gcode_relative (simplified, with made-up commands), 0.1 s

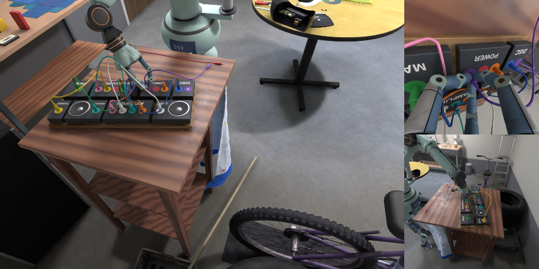R 545 45 928, 12 47 -87, 19 85 49, 4, tips 0 -8 142, 9 6 145, -9 6 145. Base. Camera 1146 456 1478, -60 -21 -77, -27 96 -5

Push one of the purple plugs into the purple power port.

G91 G1 X-0.1 Y-0.9 Z2.9 A0.0 B0.0 C0.0 S17.1
M100 (thumb) 0.0 -1.9 1.8
M100 (index) 2.7 1.8 3.0
M100 (middle) -2.6 1.1 2.9
